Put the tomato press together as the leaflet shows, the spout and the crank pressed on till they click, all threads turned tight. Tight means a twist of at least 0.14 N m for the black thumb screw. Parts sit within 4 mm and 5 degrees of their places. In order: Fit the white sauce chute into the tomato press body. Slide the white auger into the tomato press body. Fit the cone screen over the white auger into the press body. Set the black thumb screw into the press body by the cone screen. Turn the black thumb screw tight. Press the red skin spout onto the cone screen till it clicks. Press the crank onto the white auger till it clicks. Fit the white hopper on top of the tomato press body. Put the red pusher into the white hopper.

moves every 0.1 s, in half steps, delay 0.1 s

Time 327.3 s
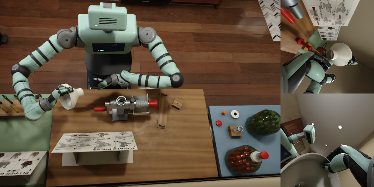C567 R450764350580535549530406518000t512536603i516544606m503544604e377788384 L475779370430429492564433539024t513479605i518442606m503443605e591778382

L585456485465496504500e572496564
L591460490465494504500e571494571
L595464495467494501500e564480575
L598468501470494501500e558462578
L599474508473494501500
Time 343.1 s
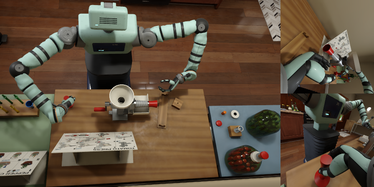C567 R433830362468582547583500555019t513522605i518552606m503554606e384768376 L573805383403476500515438577024t513479605i518442606m503443605e621749453

Ri500491497m500493498
hold
hold
R499480501
R499458501
R500436503500504500500
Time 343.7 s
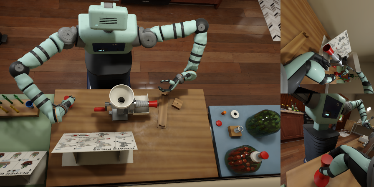C567 R433828362468582547583500555017t513523604i518551605m503554606e384767377 L573805383403476500515438577024t513479605i518442606m503443605e621749453

R500420503500508500500t501516496i499490497m501492497
R504404501500508500500t501518495i499489496
R506396500501510501500t502520493i499488495m501491496
R508394500503510500500t502521493i499488495
R513394499501510499500
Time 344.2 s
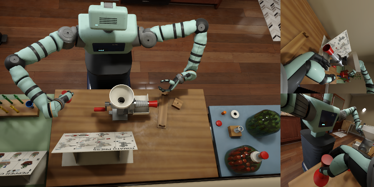C567 R435803362472582549587501549016t513523605i518551605m504553606e381756381 L573805384403476500515438577024t513479605i518442606m503443605e621749453

R517394500500510500500e511462503
R520396500500510500500e516464499
R525398501501510499500e521466493
R530398499503510500500
R534400498501510501500
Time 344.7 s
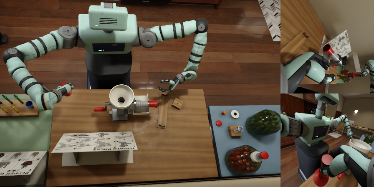C567 R440777361477583551591500541016t513523605i518551605m504553606e383748383 L573805383403476500515438577024t513479605i518442606m503443605e621749453

R541404497500510500500
R551410495500510500500
R561416497500510500500
R571426496501510499500
R579436493501510499500
